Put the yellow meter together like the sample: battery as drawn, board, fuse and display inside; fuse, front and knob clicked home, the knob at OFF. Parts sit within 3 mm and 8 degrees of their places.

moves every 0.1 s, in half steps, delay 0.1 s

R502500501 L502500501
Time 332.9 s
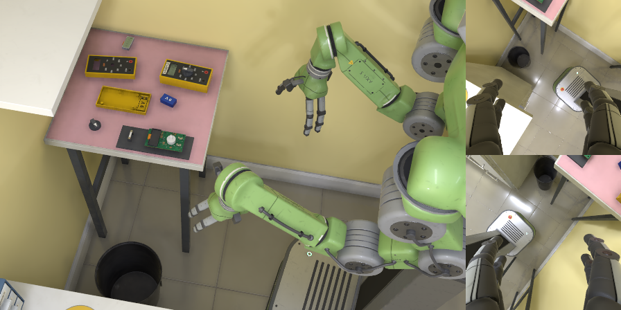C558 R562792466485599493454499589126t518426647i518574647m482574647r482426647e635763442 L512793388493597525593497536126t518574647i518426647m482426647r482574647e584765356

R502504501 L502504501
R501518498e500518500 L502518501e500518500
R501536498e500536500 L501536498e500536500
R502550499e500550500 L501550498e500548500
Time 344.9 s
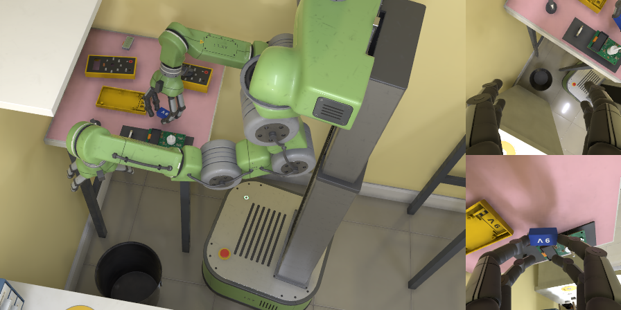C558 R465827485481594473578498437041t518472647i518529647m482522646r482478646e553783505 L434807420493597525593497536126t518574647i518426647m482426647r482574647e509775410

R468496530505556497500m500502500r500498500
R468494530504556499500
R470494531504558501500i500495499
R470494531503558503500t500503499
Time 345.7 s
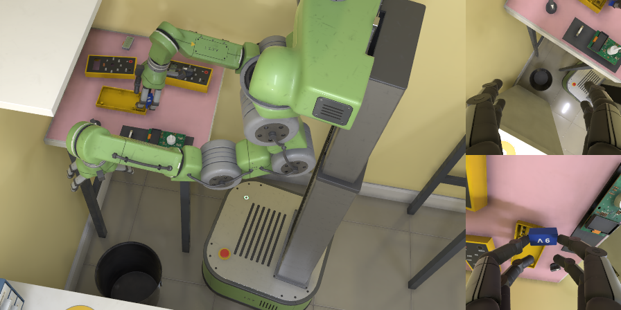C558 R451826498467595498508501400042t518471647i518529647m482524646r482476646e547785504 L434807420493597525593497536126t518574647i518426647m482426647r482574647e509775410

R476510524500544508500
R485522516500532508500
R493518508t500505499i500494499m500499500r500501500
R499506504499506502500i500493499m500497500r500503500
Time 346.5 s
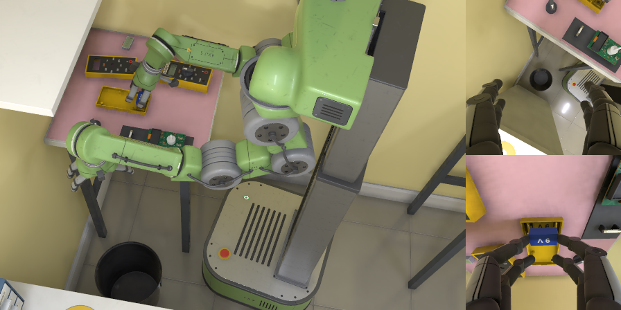C558 R447829502464593506484500401041t518472647i518529647m482522646r482478646e545787504 L434807420493597525593497536126t518574647i518426647m482426647r482574647e509775410

R504512501i500495499
R504514501m500501500
R504514501r500499500
R502514501t500503499m500501500
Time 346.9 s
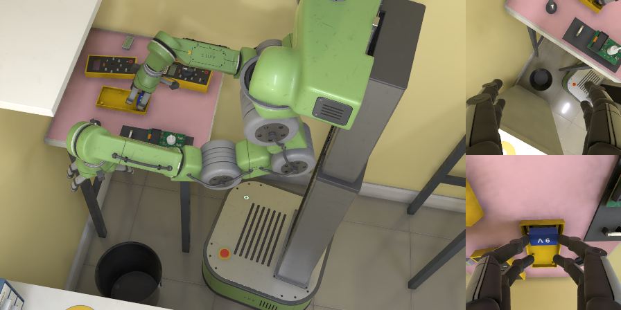C558 R447832502463593507483501401042t518472647i518530647m482524646r482476646e546788504 L434807420493597525593497536126t518574647i518426647m482426647r482574647e509775410

R502512501
R502506501
hold
R502500501
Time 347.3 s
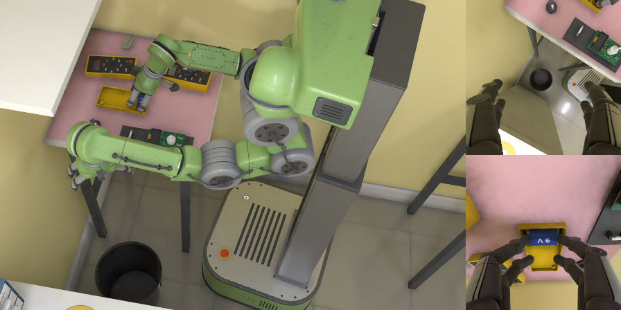C558 R447834502463593507483500401042t518472647i518529647m482525646r482475646e547789504 L434807420493597525593497536126t518574647i518426647m482426647r482574647e509775410

hold
R502500501500502500500t500503499i500497499
Rt500501500i500499500
Rt500499500i500501500
Rt500498500i500501500m500502500r500498500
Rt500498500i500502500m500503500r500497500
Rt500497500i500503500m500504500r500496500
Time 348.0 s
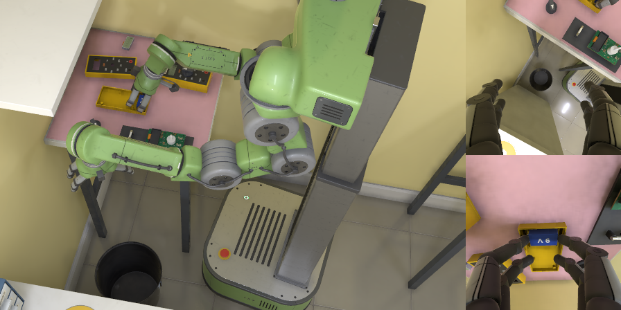C558 R447834502463593507482500402045t518470647i518531647m482526646r482474646e546789504 L434807420493597525593497536126t518574647i518426647m482426647r482574647e509775410

Rt500496500i500505500m500504500r500496500
Rt500497500i500505500
Ri500506500
Rt500497500
Ri500506500
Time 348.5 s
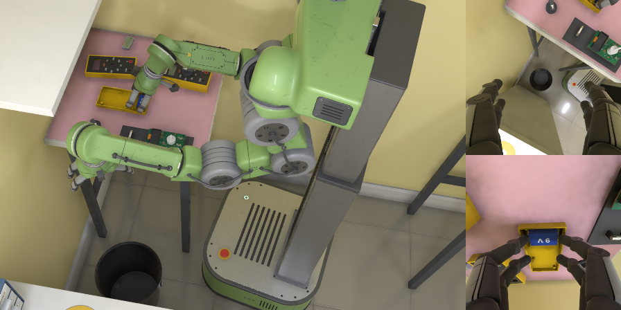C558 R447834502463593507482500402049t518468647i518533647m482530646r482470646e546789504 L434807420493597525593497536126t518574647i518426647m482426647r482574647e509775410

Ri500506501
Rt500497501i500507501
Rt500496501
Ri500507501
R502498499i500507501
R502488501500498500500t500495500i500508501e498490499 Le500502500
R502480501498496499500
R500482500t500499500i500502500m500501500r500498500
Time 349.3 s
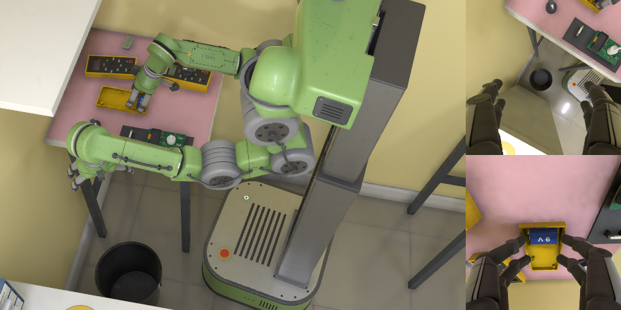C558 R447832502463593506484500401060t518463647i518540648m482530646r482470646e546787504 L434807420493597525593497536126t518574647i518426647m482426647r482574647e509775410

Rt500503499i500495499m500502500
Ri500493499
R502498501i500498499m500498500r500502500
Rt500507500i500495500m500492500r500508500
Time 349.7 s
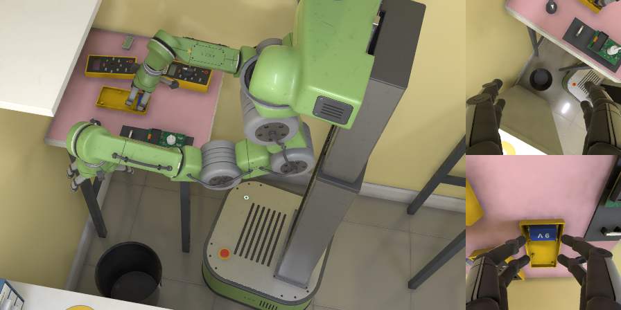C558 R447831502463593506484500401053t518466646i518535647m482531646r482469646e546787504 L434807420493597525593497536126t518574647i518426647m482426647r482574647e509775410

Rt500511500i500491500m500489500r500511500
Rt500511500i500488500m500489500r500511500
Rt500511500i500488500m500496500r500504500
Rt500504500i500489500m500496500r500504500
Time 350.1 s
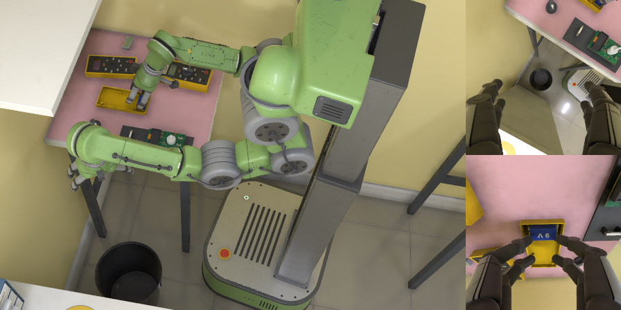C558 R447831502463593506484500401030t518478646i518525647m482520646r482480646e546787504 L434807420493597525593497536126t518574647i518426647m482426647r482574647e509775410

Rt500504500i500495500m500497500r500503500
Rt500501500m500499500r500501500
Rt500510497i500488496m500488496r500512496
Rt500501500i500498500m500499500r500501500
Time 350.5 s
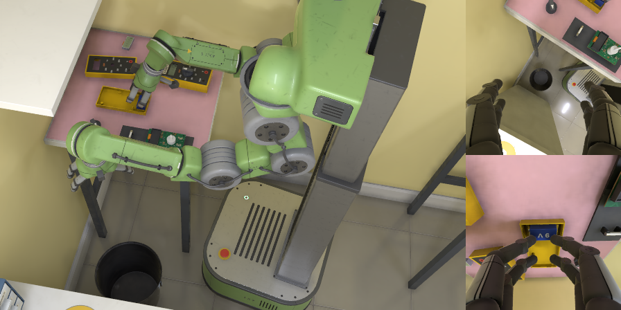C558 R447831502463593506484500401018t518483646i518518646m482517646r482483646e546787504 L434807420493597525593497536126t518574647i518426647m482426647r482574647e509775410

Rt500507498i500488496m500489497r500511497
Rt500497502i500504502m500504502r500496502
R502500501
R502506501
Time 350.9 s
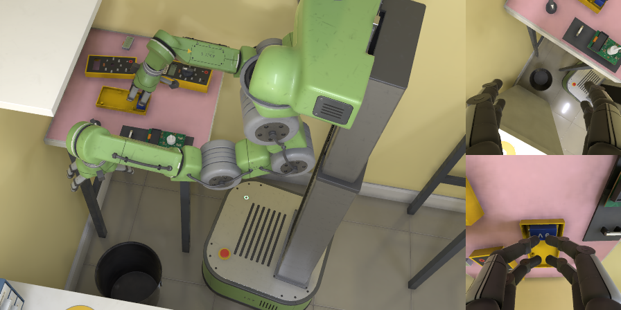C558 R447831502463593506484500401013t518485646i518514646m482514646r482486646e546787504 L434807420493597525593497536126t518574647i518426647m482426647r482574647e509775410

R502510501
R502516501t500499500
R502520501t500498500
R504526501
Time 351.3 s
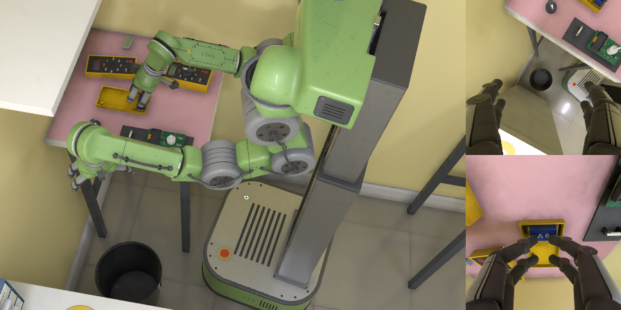C558 R447831502463593506484500401015t518484646i518515646m482516646r482484646e546787504 L434807420493597525593497536126t518574647i518426647m482426647r482574647e509775410

R504528501i500503501
R504516501
R503498503t500501500i500497500m500495499r500505499
R503484503t500506498i500490497m500488496r500512496
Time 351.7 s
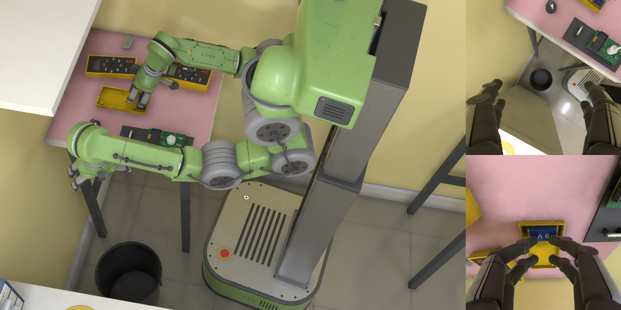C558 R447832502463593506484500401016t518484646i518516646m482516646r482484646e546787504 L434808420493597525593497536126t518574647i518426647m482426647r482574647e509775410

R504474501t500511496i500483493m500482492r500518492
R504478499t500498501i500504501m500505501r500495501
hold
Rr500490504
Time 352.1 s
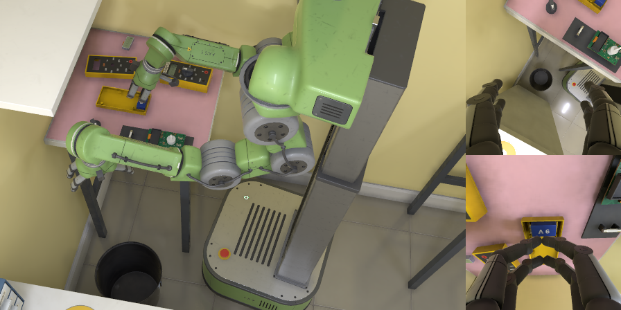C558 R447829502463593506484500401010t518486645i518512645m482512645r482488645e546786504 L434807420493597525593497536126t518574647i518426647m482426647r482574647e509775410

R500498500
Ri500502501
hold
hold
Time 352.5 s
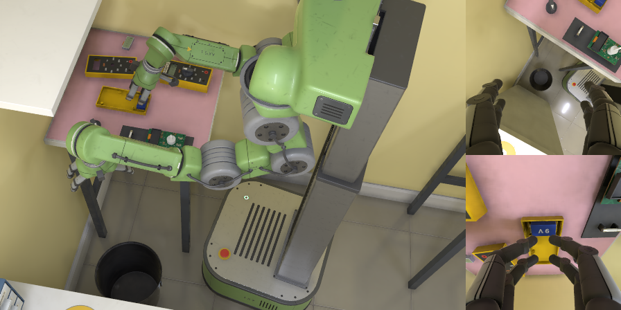C558 R447829502463593506484500401018t518483646i518517646m482517646r482483647e546786504 L434808420493597525593497536126t518574647i518426647m482426647r482574647e509775410

R508476494501494498500
R512458487503484497500t500497500i500503500m500503500r500497500
R521462473506468493500t500491500i500509500m500509500r500491500
R528484460508454488500r500491500
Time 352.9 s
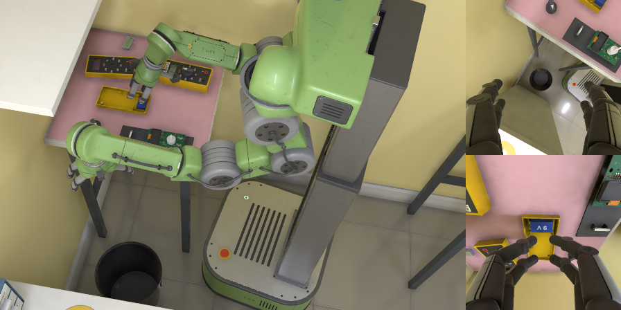C558 R449823499465594504495502400024t518480646i518520647m482520646r482481647e546784503 L434807420493597525593497536126t518574647i518426647m482426647r482574647e509775410

R533494453506446485500
R535498454506444487500
R535500454505444489500
R535502452505444491500
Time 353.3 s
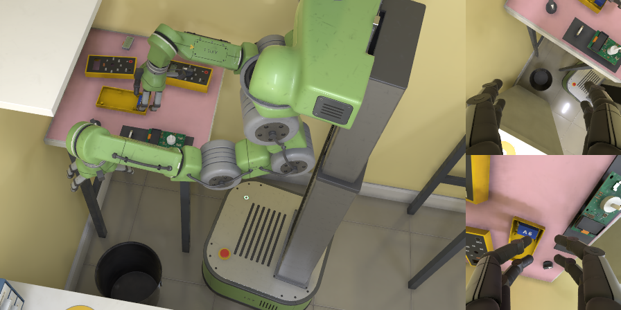C558 R456822489473596496534506406035t518474646i518526647m482526646r482474647e546782502 L434808420493597525593497536126t518574647i518426647m482426647r482574647e509775410

R535500452502444492500
R535498452500444492500
R535500454500444492500
R535500454500444494500
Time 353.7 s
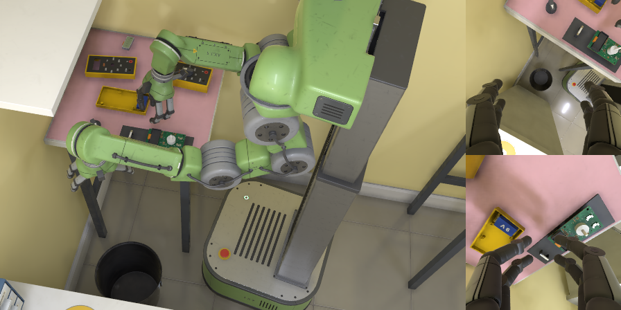C558 R463823479482598489568504427036t518474646i518526647m482526646r482474647e548780501 L434807420493597525593497536126t518574647i518426647m482426647r482574647e509775410

R535500454497444495500
R535500452495442496500
R535502454494442498500
R534502456494446498500e505488497
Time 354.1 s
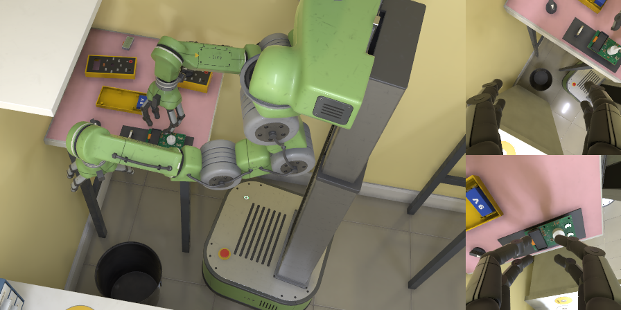C558 R470823469490598481591501459036t518474646i518526647m482526646r482474647e548779501 L434807420493597525593497536126t518574647i518426647m482426647r482574647e509775410

R530510463494454500500
R523516471494464500500
R513514485496480499500
R506504495
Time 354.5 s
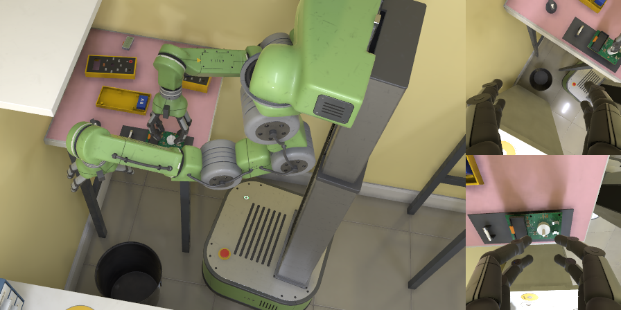C558 R474825463497597476599500484036t518474646i518526647m482526646r482474647e549778500 L434808420493597525593497536126t518574647i518426647m482426647r482574647e509775410

R502500501
hold
R502502501e500512500
R502516501
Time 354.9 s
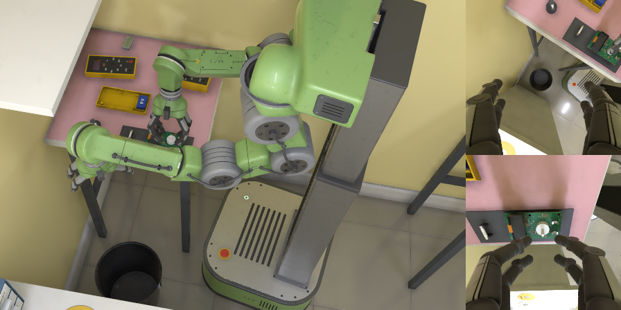C558 R474826463497597476599499484036t518474646i518526647m482526646r482474647e549779500 L434807420493597525593497536126t518574647i518426647m482426647r482574647e509775410

R502532501499500502500
R499538502
R502538501
R502524501
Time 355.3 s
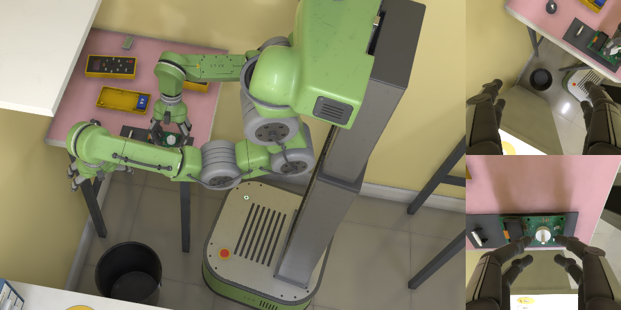C558 R474833463496597476599500484036t518474646i518526647m482526646r482474647e550782500 L434807420493597525593497536126t518574647i518426647m482426647r482574647e509775410

hold
hold
Rt500502500i500497500m500498500r500503500
Rt500504500i500495500m500496500r500505500
Rt500504500i500495500r500505500
